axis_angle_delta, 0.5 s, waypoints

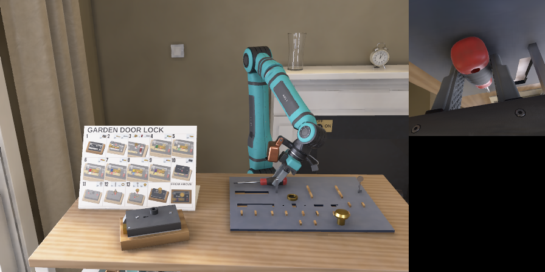R 453 19 32, 1 -57 -82, 100 1 0, 33. Camera 1789 -126 681, -94 -9 -33, -8 100 -3

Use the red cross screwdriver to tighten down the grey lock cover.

position: 0.6 -0.2 3.6; rotation: 0.81 0.04 -0.59 2.6; gripper: 2.3
